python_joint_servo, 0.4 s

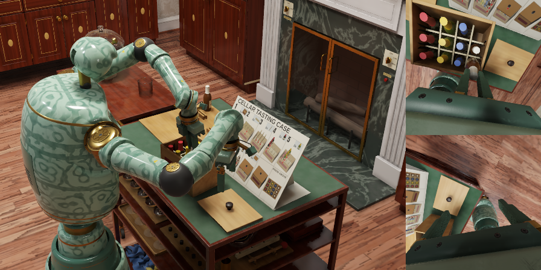R joints 121 75 -101 113 -122 120 -137, 420 -383 1039, 0 0 -100, -72 -70 0, 110. L joints 124 -8 -113 88 134 -81 123, 436 -88 987, 12 3 -99, 23 -97 0, 18. Torso joints 293. Base. Camera -286 -1653 2072, 38 77 -51, 90 -44 0
right.servo_j([2.111, 1.315, -1.759, 1.978, -2.122, 2.099, -2.392])
right.gripper.move(0.110)
left.servo_j([2.172, -0.132, -1.970, 1.531, 2.337, -1.411, 2.154])
left.gripper.move(0.018)
torso.move(0.293)
base.move(0.000, 0.000, 0.000)

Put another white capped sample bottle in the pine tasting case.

right.servo_j([2.112, 1.315, -1.759, 1.979, -2.122, 2.100, -2.392])
left.servo_j([2.076, -0.159, -2.034, 1.533, 2.213, -1.323, 2.172])
left.gripper.move(0.000)
